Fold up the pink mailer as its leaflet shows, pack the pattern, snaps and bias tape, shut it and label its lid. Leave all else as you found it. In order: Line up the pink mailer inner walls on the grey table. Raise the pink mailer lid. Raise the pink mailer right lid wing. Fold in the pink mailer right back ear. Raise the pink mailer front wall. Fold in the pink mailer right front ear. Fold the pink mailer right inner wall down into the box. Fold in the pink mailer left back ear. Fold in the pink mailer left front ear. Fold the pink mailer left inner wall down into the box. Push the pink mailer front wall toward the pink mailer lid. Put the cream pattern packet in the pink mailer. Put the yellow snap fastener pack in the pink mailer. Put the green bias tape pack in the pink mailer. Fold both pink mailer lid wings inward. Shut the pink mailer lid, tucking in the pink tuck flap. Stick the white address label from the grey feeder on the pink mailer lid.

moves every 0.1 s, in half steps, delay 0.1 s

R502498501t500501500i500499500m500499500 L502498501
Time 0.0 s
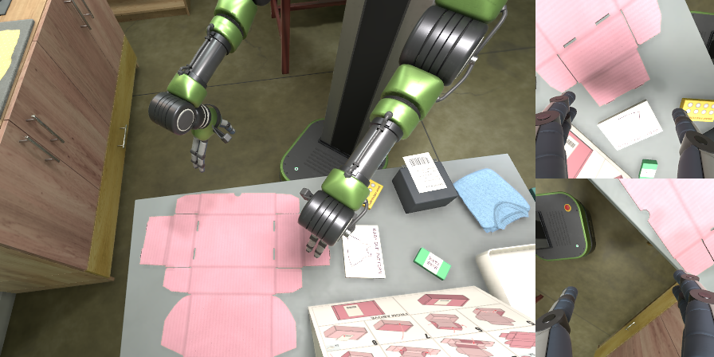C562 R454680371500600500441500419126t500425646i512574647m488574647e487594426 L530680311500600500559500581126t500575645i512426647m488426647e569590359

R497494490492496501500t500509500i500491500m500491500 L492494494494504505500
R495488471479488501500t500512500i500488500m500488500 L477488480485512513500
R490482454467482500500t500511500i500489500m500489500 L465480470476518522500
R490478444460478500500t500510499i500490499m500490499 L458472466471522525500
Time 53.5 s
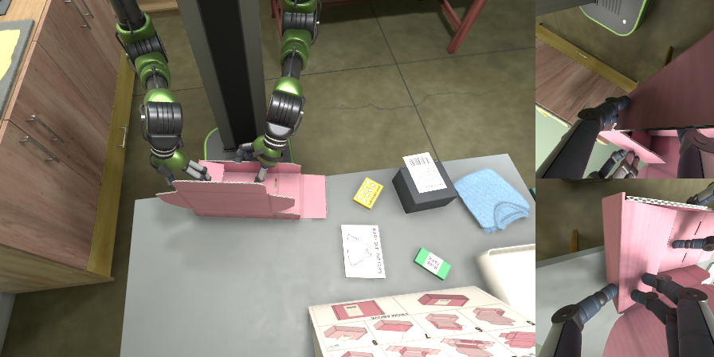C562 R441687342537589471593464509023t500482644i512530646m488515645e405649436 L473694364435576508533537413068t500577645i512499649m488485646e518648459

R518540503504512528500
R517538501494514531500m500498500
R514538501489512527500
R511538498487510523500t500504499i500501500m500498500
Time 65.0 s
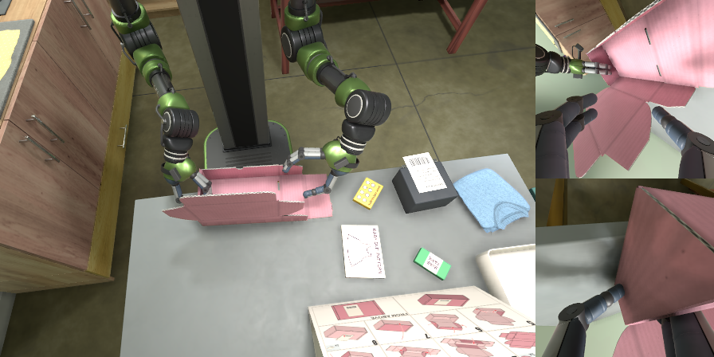C562 R443697335539571442592474529003t500492641i512514643m488512646e398648449 L512671339416549476554566448075t500547646i512455647m488455647e518649440

L524508463476538522500
L524508463476538522500
L522506461475538523500
L521506463475538523500
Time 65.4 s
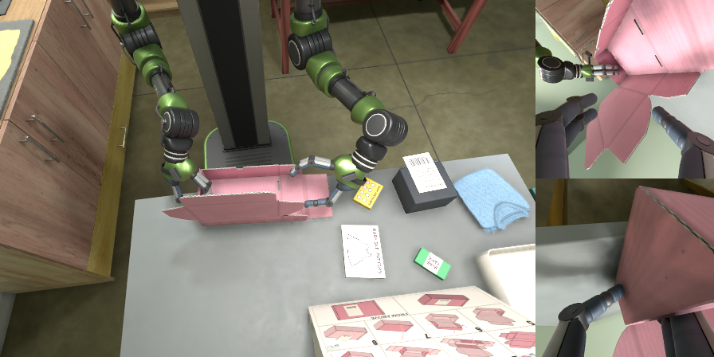C562 R443697335539572442592474529003t500492641i512514643m488512646e398648449 L515672333408536489534564431075t500547646i512455647m488455647e524647430

L521506463475538523500
L521506463476538522500
L518506463476538522500
L499506469480534520500
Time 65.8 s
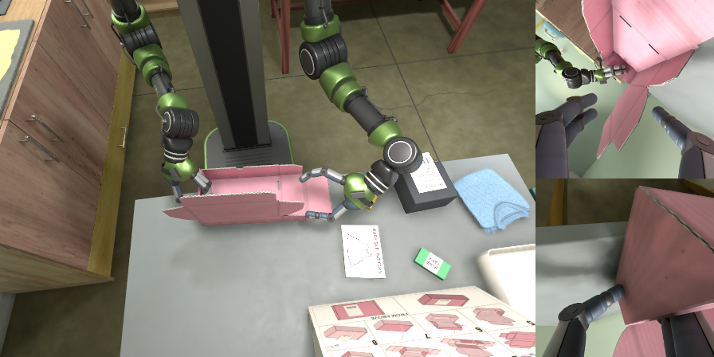C562 R443697335539572442592474529003t500492641i512514643m488512646e398648449 L518673328403523505509556418075t500547646i512455647m488455647e532643416

L477504475483526515500
L447502487490518510500
L424500497494510505500
L408500505
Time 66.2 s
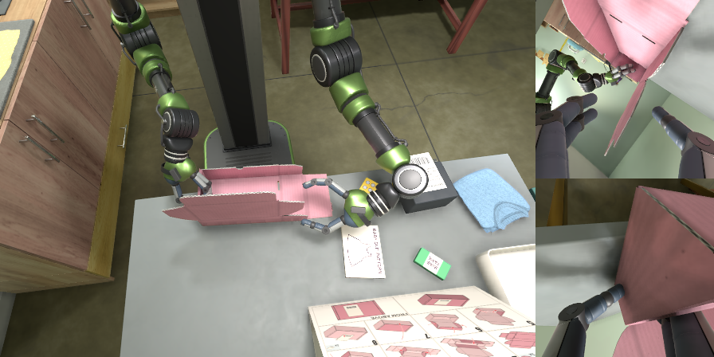C562 R443697335539572442592474529003t500492641i512514643m488512646e398648449 L516673323403515519490548413075t500547646i512455647m488455647e536636404

L407500510
L431498515
L461498521
L486496525
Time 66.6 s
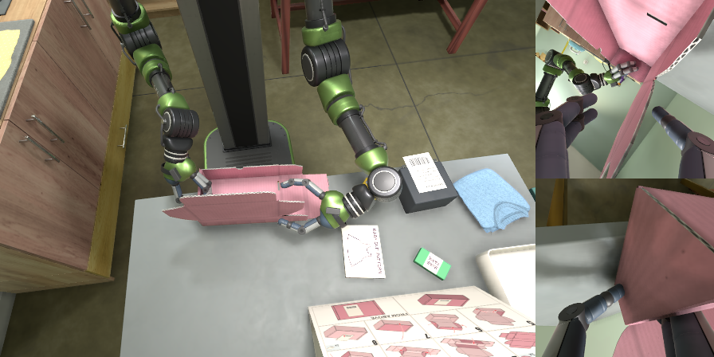C562 R443697335539571442592474529003t500492641i512514643m488512646e398648449 L502673324403514521488547412075t500547646i512455647m488455647e530639407

Rt500519490i500487494 L498498526
L501496526
L499498527
L499496527
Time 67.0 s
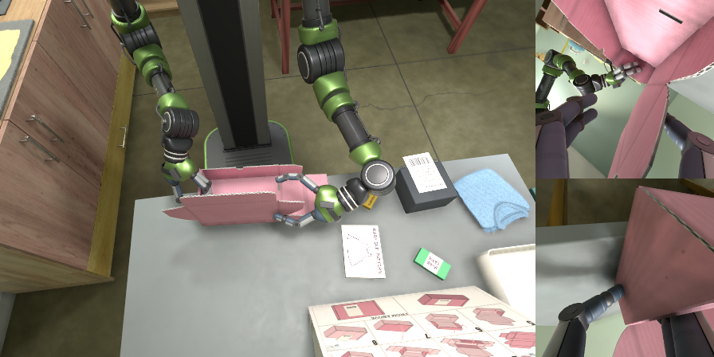C562 R443697335539571442592474529003t500492641i512514643m488512646e398648449 L500673328403514521488547412075t500547646i512455647m488455647e528642412

L498498526
L498498519
hold
Lt500498500
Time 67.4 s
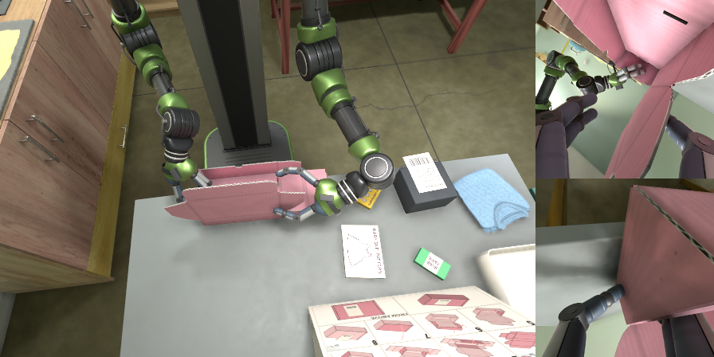C562 R443697335539571442592474530003t500493641i512514642m488512646e398648449 L500673332403514521488547412076t500548646i512455647m488455647e527643416

hold
hold
R498514503t500517492i500489495m500478490 L498508503503498500500t500497500
R498518503t500515494i500490496m500479491 L499514502504494498500
R498522503t500514494m500480491 L499522502505490496500
